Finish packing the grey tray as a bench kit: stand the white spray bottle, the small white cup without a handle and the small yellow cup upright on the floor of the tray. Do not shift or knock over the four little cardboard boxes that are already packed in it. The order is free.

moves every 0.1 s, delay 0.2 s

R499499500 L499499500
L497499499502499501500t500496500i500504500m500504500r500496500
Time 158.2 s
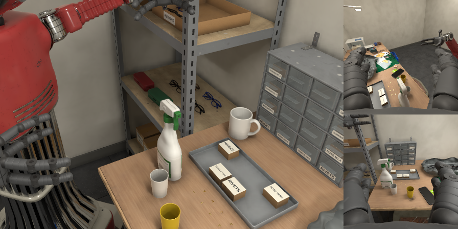C536 R443604370586508550550503414126t518426647i518574647m482574647r482426647e339660354 L494569470503507400401510497126t518574647i518426647m482426647r482574647e455592597

L495500496505497502500t500493500i500508500m500508500r500492500
L491501493509494503500t500490500i500510500m500510500r500490500
L488504489513492505500t500490500i500510500m500510500r500490500
L488510485516490506500t500491500i500510500m500510500r500490500
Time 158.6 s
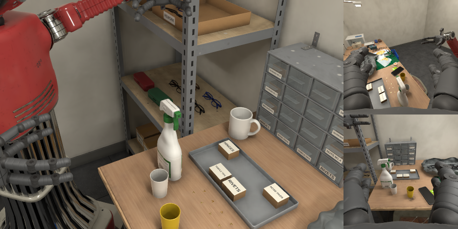C536 R443604370586508550550503414126t518426647i518574647m482574647r482426647e338660354 L493570468506512401400508495120t518568647i518432647m482432647r482568647e455589596

L491517481518488507500t500493500i500510500m500510500r500490500
L497526477519487508500t500495500i500511500m500511500r500489500
L503536474519487507500t500495500i500511500m500511500r500489500e492448461
L508543473518488507500t500494500i500511500m500511500r500489500e495455454
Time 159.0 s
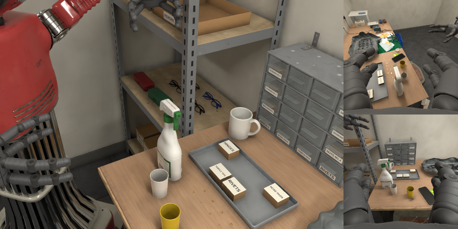C536 R443604370586508550550503414126t518426647i518574647m482574647r482426647e338660354 L490577461519537409402501480097t518557647i518445647m482445647r482555647e450571592

L510545473517489506500t500493500i500511500m500511500r500489500e503468450
L510546475516490506500t500492500i500511500m500511500r500489500e508480450
L509547478514490506500t500491500i500505500m500505500r500495500e509487451
L506542484512492505500t500491500i500505500m500505500r500495500e510497461
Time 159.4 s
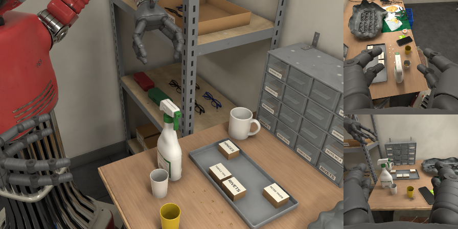C536 R443604370586508550550503414126t518426647i518574647m482574647r482426647e338660354 L494597450528561426407499464076t518550647i518458647m482458647r482542647e449553574

L503537489510494504500t500491500e509501469
L502528495507495502500t500499499i500507499m500507499r500493499e505500478
L500519498504497501500t500491499i500517497m500517497r500483497e502498486
L499511500502498501500t500498500i500499500m500499500r500501500
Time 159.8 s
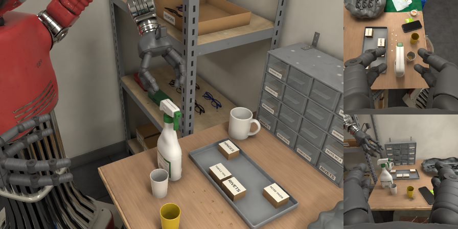C536 R443605370586508550550503414126t518426647i518574647m482574647r482426647e338660354 L497615444530575441411499454059t518538647i518464647m482464647r482536647e454550556

hold
hold
hold
hold
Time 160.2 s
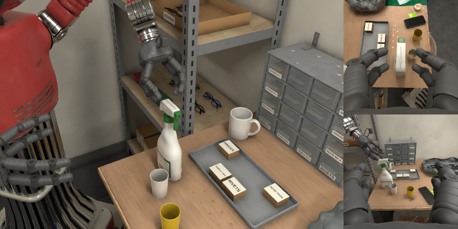C536 R443604370586508550550503414126t518426647i518574647m482574647r482426647e338660354 L497620444531577444413500451054t518536647i518466647m482466647r482534647e454550552

hold
L499498500
L498497500
hold
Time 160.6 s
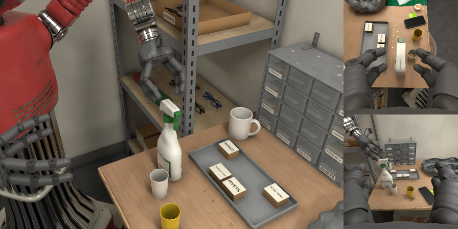C536 R443604370586508550550503414126t518426647i518574647m482574647r482426647e338660354 L497620444531576444413500451056t518536647i518464647m482464647r482536647e454550552

hold
hold
L500505500t500498500i500502500m500502500r500498500
L501512499501501500500t500494500i500506500m500506500r500494500
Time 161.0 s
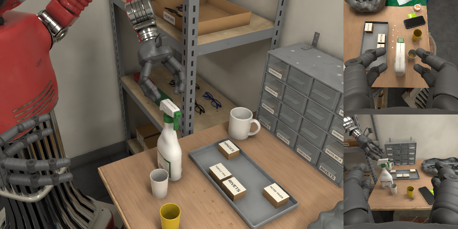C536 R443604370586508550550503414126t518426647i518574647m482574647r482426647e338660354 L497619444531576444413500451056t518536647i518464647m482464647r482536647e454550552

L501519498t500491500i500509500m500509500r500491500e508509495
L501521498t500489500i500511500m500511500r500489500e510512497
L501519499t500489500i500512500m500512500r500488500e508510496
L500512499t500489500i500512500m500512500r500488500e504505496
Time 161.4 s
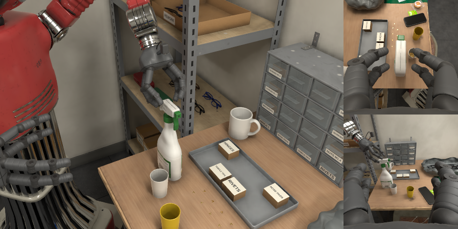C536 R443605370586508550550503414126t518426647i518574647m482574647r482426647e338660354 L497626443531577444412500452043t518529647i518470647m482470647r482530647e456552551

L499506499t500489500i500512500m500512500r500488500
Lt500493498i500509497m500509497r500491497
Lt500486494i500521491m500521491r500480491
Lt500477488i500532482m500532482r500469482
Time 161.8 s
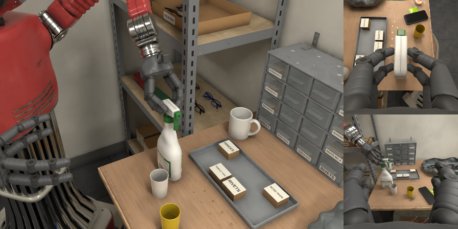C536 R443604370586508550550503414126t518426647i518574647m482574647r482426647e339660354 L497631443531577444412500452020t518518647i518481647m482481647r482518647e458554549

Lt500478489i500531484m500531484r500469484
Lt500477488i500533482m500532482r500468482
Lt500476488m500533482r500467482
Li500534481
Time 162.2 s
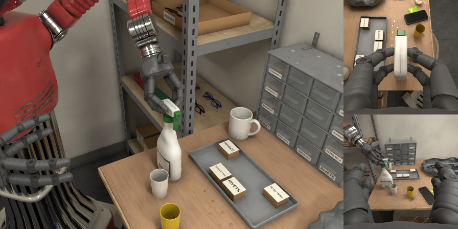C536 R443604370586508550550503414126t518426647i518574647m482574647r482426647e339660354 L497631443531577444412500452018t518516646i518483646m482483646r482517646e458554549

hold
hold
L500489500
L502479500500499500500
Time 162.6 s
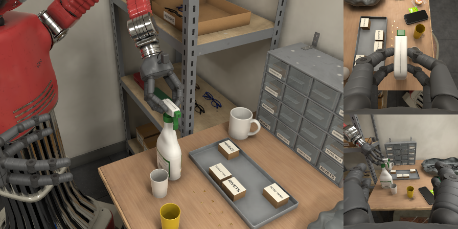C536 R443604370586508550550503414126t518426647i518574647m482574647r482426647e339660354 L497631443531577444412500452017t518516646i518483646m482483646r482517646e458554549

L510467498499497499500
L518461498499495499500
L532467496499494499500
L544480495500493500500e508508484
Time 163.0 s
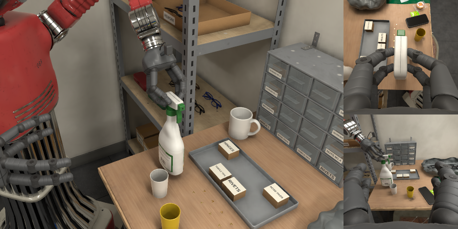C536 R443604370586508550550503414126t518426647i518574647m482574647r482426647e339660354 L501622442532577445414500450017t518516646i518483646m482483646r482517646e458554550

L549491494500492500500
L551494493499492499500
L550496494499492499500
R499498501 L550496495500492499500
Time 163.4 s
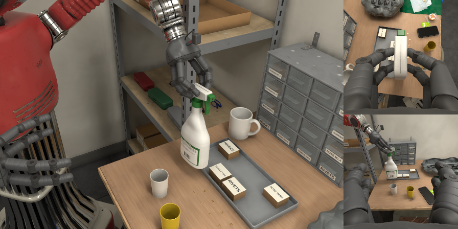C536 R443605370586508550550503414126t518426647i518574647m482574647r482426647e338660354 L520616440538577449420500441017t518516646i518483646m482483646r482517646e461558544

L549496494500492499500
L547496494499492499500
L543498495499492499500
L537501496500493499500
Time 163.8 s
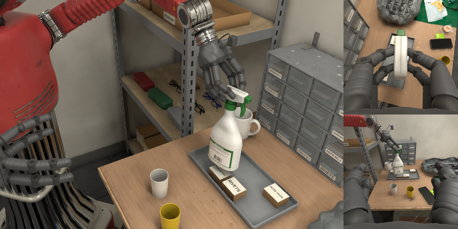C536 R443604370586508550550503414126t518426647i518574647m482574647r482426647e339660354 L543616437543577454427500432017t518516646i518483646m482483646r482517646e467568532

L526503497500495498500
L514504498500496498500
L505501500
L500498501
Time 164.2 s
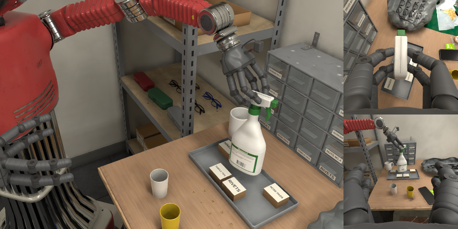C536 R443605370586508550550503414126t518426647i518574647m482574647r482426647e338660354 L557619436547577457433500426017t518516646i518483646m482483646r482517646e468579517

hold
hold
hold
hold
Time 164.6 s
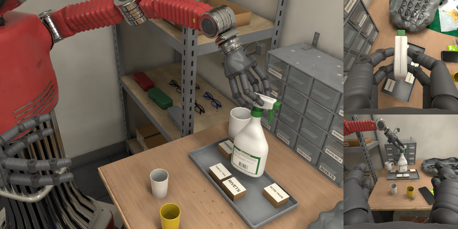C536 R443604370586508550550503414126t518426647i518574647m482574647r482426647e339660354 L558621436548577458434500425017t518516646i518483646m482483646r482517646e469581515

L498494501
hold
hold
hold
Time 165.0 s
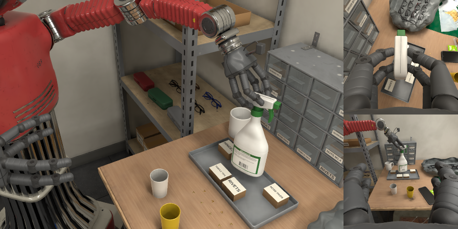C536 R443604370586508550550503414126t518426647i518574647m482574647r482426647e339660354 L558620436548577458434501425017t518516646i518483646m482483646r482517646e468581515

L498504501
L498513501
L499517500
L499515500
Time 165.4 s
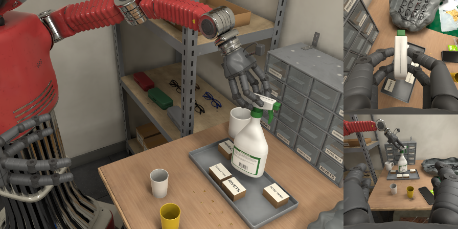C536 R443604370586508550550503414126t518426647i518574647m482574647r482426647e339660354 L558622436548577458434501425017t518516646i518483646m482483646r482517646e469581516

L498509500
L497504501e500498501
L498499501
hold
